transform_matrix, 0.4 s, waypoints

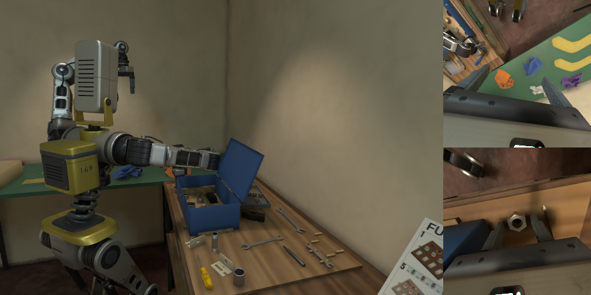R 431 -98 36, 0 0 -100, 68 73 -1, 56. L 360 183 536, 0 0 -100, 0 100 0, 110. Base. Camera -601 -870 549, 87 44 -22, 45 -89 2
right matrix: -0.730 0.684 -0.004 0.431 0.684 0.730 -0.004 -0.098 0.000 -0.006 -1.000 0.036; gripper: 0.056
left matrix: -1.000 0.000 0.001 0.360 0.000 1.000 0.000 0.183 -0.001 0.000 -1.000 0.536; gripper: 0.110
base: 0.000 0.000 0.000

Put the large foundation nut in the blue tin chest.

right matrix: -0.730 0.684 -0.003 0.431 0.684 0.730 -0.003 -0.098 0.000 -0.004 -1.000 0.029
